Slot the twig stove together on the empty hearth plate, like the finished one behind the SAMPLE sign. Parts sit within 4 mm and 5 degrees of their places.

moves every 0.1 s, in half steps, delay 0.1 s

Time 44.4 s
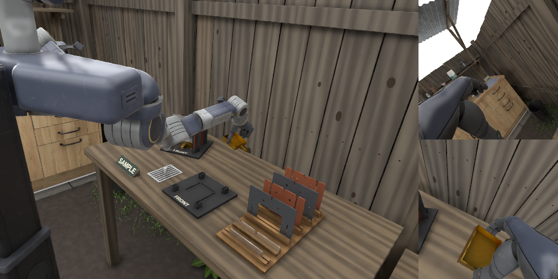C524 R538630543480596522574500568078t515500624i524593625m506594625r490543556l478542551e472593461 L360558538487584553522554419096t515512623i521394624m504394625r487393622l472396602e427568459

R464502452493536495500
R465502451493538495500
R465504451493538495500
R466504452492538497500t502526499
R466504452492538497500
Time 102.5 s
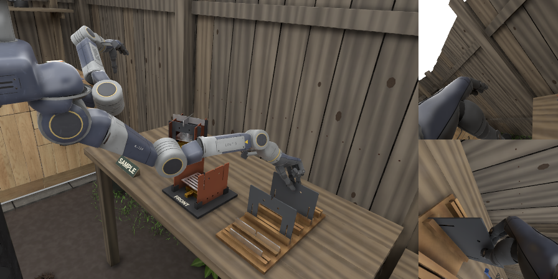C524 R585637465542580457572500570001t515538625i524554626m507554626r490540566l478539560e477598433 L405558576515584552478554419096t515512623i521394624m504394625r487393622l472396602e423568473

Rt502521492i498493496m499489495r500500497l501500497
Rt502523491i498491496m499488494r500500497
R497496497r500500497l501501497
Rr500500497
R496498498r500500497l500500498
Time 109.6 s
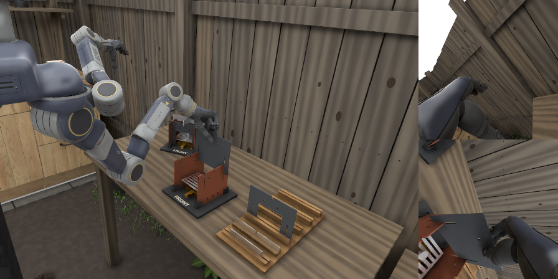C524 R511614500547580462561501579000t514541624i523555625m507553626r490544556l478542551e441617442 L405558576515584552478554419096t515512623i521394624m504394625r487393622l472396602e423568473

R497538497
R497538497501500501500t498520492m497490495
R499548499
R499556496501500501500
R499550496
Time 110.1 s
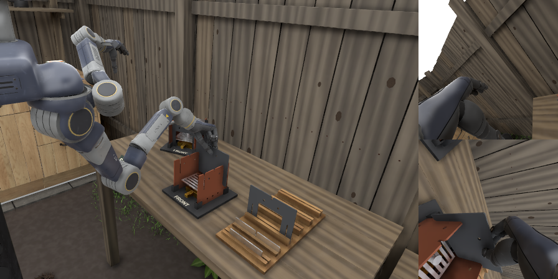C524 R511628500547580463561501579000t514541624i523555625m505553626r490544556l478542551e439621437 L405558576515584552478554419096t515512623i521394624m504394625r487393622l472396602e423568473

R499538496501500501500i499490496m500489494
R499526499
R499518499
R497506500
hold
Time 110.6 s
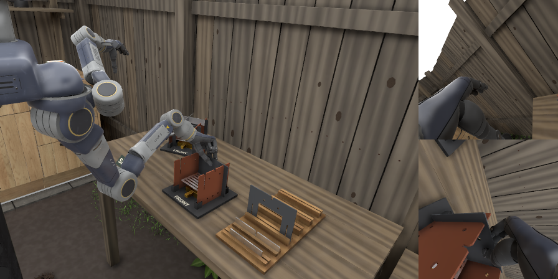C524 R511637500546581464561501579000t514541624i524554625m505552626r490544556l478542551e438623434 L405558576515584552478554419096t515512623i521394624m504394625r487393622l472396602e423568473

R499500496
hold
R500500494t499515494i498493497m500492496
R502498496t500505498i499497499m500497499
R502496496t500499500i500501500m500501500
Rt500498500i500502500m500502500
R499496496t499497500i500503500m500503500
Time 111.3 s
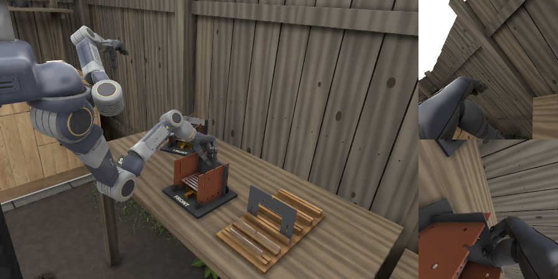C524 R511637500546581464561501579001t515539625i524556625m505554626r490544556l478542551e438623434 L405558576515584552478554419096t515512623i521394624m504394625r487393622l472396602e423568473

Rt499496500i500504500m499504500
Rt500491500i500509500m500509500r500498504l500499504
Ri500506500m501508499r500499503l500499503
Rt501495500r500498506l501498505
Rr500499503l501500503
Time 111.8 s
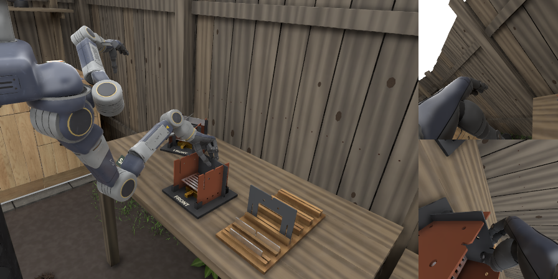C524 R511636499546581463561501579017t514531625i524564625m505562626r490542558l478541553e438623434 L405558576515584552478554419096t515512623i521394624m504394625r487393622l472396602e423568473

R497500500l500500503
Rr500500502l500500503
Rl500500502
Rr500500502
Rr500500502l501500501
R499492499r500500502
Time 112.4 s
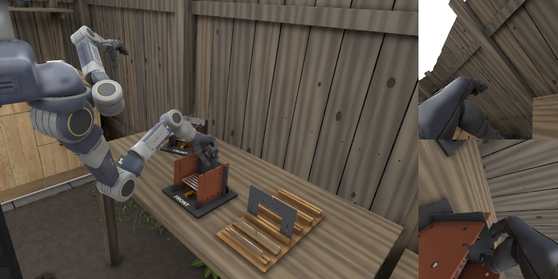C524 R511637500546581463561501579020t515529625i524564625m506564625r490541563l478540558e438623434 L405558576515584552478554419096t515512623i521394624m504394625r487393622l472396602e423568473

R499480499
R499462499r500499501l500499501
R500446497r500499501
R506440489
R518444475
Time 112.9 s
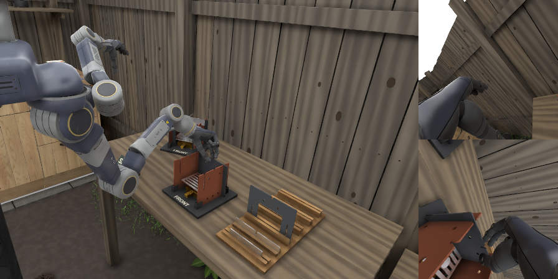C524 R511629499546581464561501579020t515529625i524564625m506564625r490540566l478539560e439621437 L405558576515584552478554419096t515512623i521394624m504394625r487393622l472396602e423568473

R534452455
R550454437
R561462424500502500500
R565470420501504499500
R567480419501506499500
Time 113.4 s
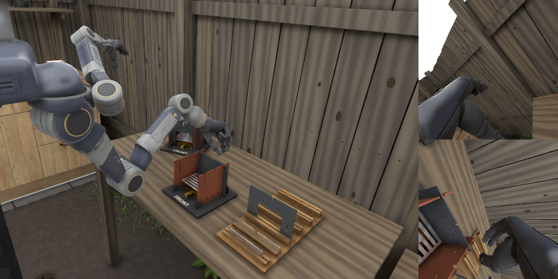C524 R523616484546581463562501579020t515529625i524564625m506564625r490540566l478539560e446620436 L405558576515584552478554419096t515512623i521394624m504394625r487393622l472396602e423568473

R568488418501506499500
R568496418500508500500
R568504418500508500500
R567512419500508500500e520498487
R567520419500508497500
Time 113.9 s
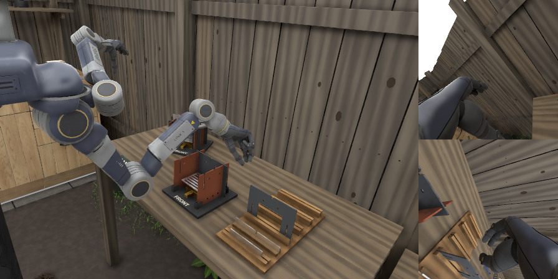C524 R542615462543581461567500575020t515529625i524564625m506564625r490540566l478539560e453619432 L405558576515584552478554419096t515512623i521394624m504394625r487393622l472396602e423568473

R561526424500508497500
R553532431500508500500
R543528446500506500500
R528520466
R512512483
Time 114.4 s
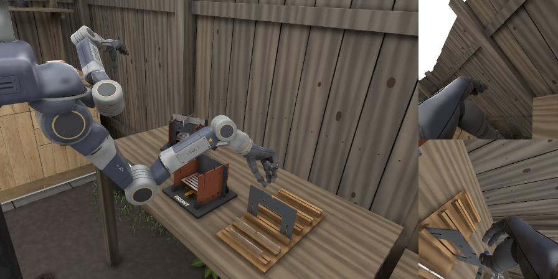C524 R558622444541581458572500570020t515529625i524564625m506564625r490540566l478539560e457619427 L405558576515584552478554419096t515512623i521394624m504394625r487393622l472396602e423568473

R502504496
hold
hold
hold
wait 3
R497496500
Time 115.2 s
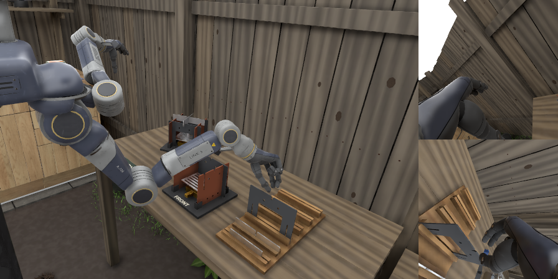C524 R559624443541581458571500570020t515529625i524564625m506564625r490540566l478539560e457619427 L405558576515584552478554419096t515512623i521394624m504394625r487393622l472396602e423568473

hold
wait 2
R497506497
R497518494500502500500
R499532490
R502542490
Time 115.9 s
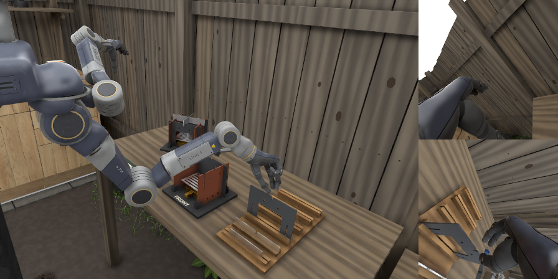C524 R559626443541581458572500569020t515529625i524564625m506564625r490540566l478539560e456620426 L405558576515584552478554419096t515512623i521394624m504394625r487393622l472396602e423568473

R505546490
R503538492t500505500i500496500m500496500
R500528494t500506500
R500518497t500506500i500495500m500495500
Rt500506500i500495500m500495500
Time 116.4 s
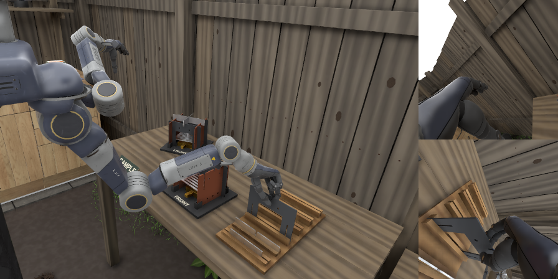C524 R560636440540581458572500569012t515534625i524561625m506561625r490540566l478539560e453622423 L405558576515584552478554419096t515512623i521394624m504394625r487393622l472396602e423568473

Rt500505500i500495500m500495500
R497498500t500505500i500495500m500495500
Rt500505500i500495500m500495500
Rt500502500i500495500m500495500
Rt501508497i499497498m500498498l501500499
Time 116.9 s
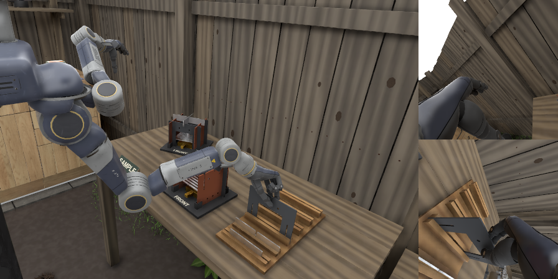C524 R560637440541581458572500569001t515539625i524555626m506555626r490540566l478539560e453622423 L405558576515584552478554419096t515512623i521394624m504394625r487393622l472396602e423568473

R497500500500498500500t502516494i498495497m500496497r500500497l501500497
Rt503522491i498493496m500494495
Rt502519492r500500497l501500497
Rt502518493i498491497m499492496r500500497l501500497
R497496500r500500497
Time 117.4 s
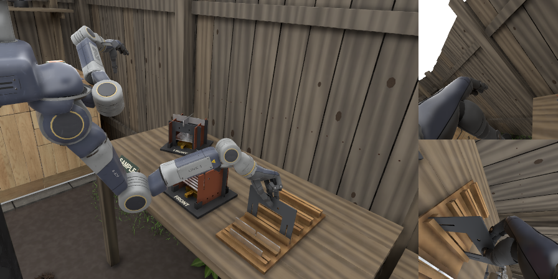C524 R560637440541581458571500570000t515542624i524555625m507554625r490540563l479539557e453622423 L405558576515584552478554419096t515512623i521394624m504394625r487393622l472396602e423568473

R497490500r500500497l500500498
R497478500r500500497l500500498
R499460501
R499450501r500501498l500501498
R497454500
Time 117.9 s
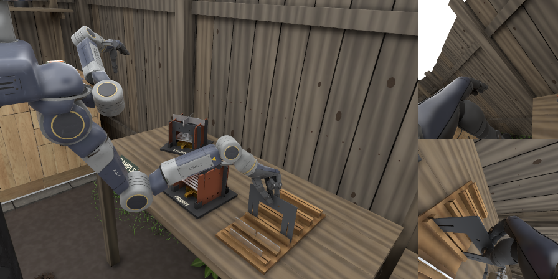C524 R560634440541581458571500570000t515541624i524555626m506554625r490540559l479539553e454622424 L405558576515584552478554419096t515512623i521394624m504394625r487393622l472396602e423568473

R494466500
R497480500r499501499l500501499
hold
hold
Rr500501499l500501499
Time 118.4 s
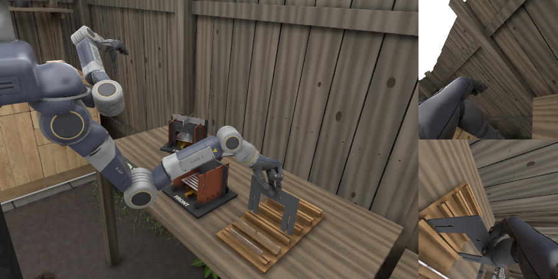C524 R560627440541581458571500570000t515541624i524554626m506554625r490541557l478541551e457620425 L405558576515584552478554419096t515512623i521394624m504394625r487393622l472396602e423568473

R494494500
R488486505
R480476511
R465458519
R452440525
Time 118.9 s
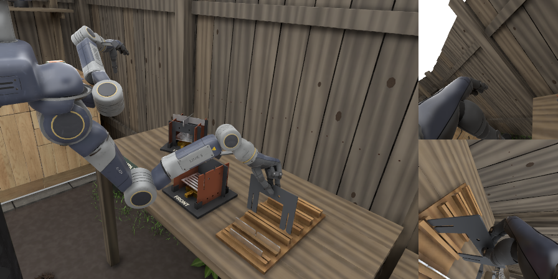C524 R559625441541581458571500570000t515541624i524555626m506554625r490542556l478542551e456620425 L405558576515584552478554419096t515512623i521394624m504394625r487393622l472396602e423568473

R442428532
R435422536501500501500
R432422539
R429426541e496484537
R423434544500498500500e490484536
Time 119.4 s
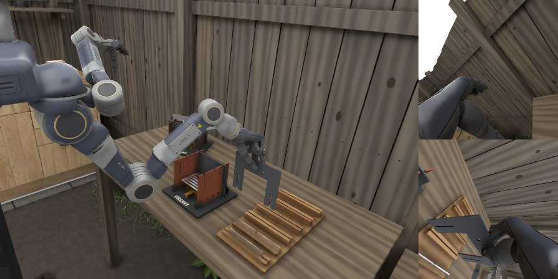C524 R544608450541582459571500570000t515541624i524554626m506554625r490542556l478542551e456618431 L405558576515584552478554419096t515512623i521394624m504394625r487393622l472396602e423568473

R420442547503498500500e489486535
R418454549
R412464552
R410478553
R409490555501500501500
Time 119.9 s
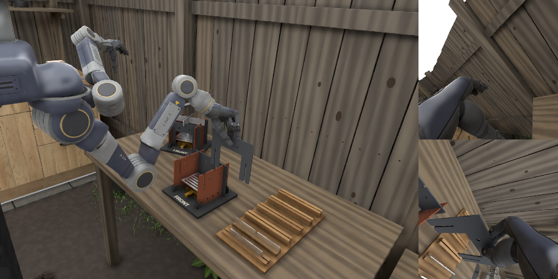C524 R520594464542582461570498571000t515541624i524554626m506554625r490542556l478542551e450615441 L405558576515584552478554419096t515512623i521394624m504394625r487393622l472396602e423568473

R410502556
R413510553
R420518549500498500500
R430522543
R451520529
